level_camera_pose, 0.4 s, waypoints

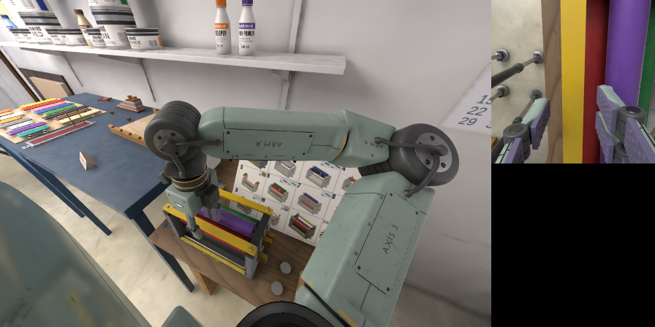R -99 360 214, 0 100 0, 44 0 90, 44. Base. Head 32 39. Camera 1355, 0 64 77, 100 0 0
R475590303500600500544500590044 B500500500 E500500

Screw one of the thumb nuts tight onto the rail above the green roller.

R475582313500600500522500598044
